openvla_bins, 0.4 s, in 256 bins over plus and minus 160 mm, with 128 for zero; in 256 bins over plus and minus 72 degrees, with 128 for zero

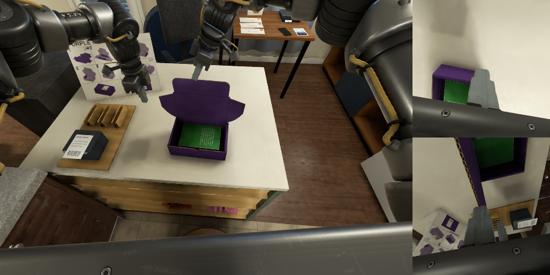R -38 -216 598, -37 49 79, -13 82 -57, 0. L -247 -153 677, 0 57 82, 13 -81 57, 0. Base. Camera 680, 0 -57 -82

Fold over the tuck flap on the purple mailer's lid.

125 157 123 128 128 129 0 128 128 128 128 128 128 0 128 128 128
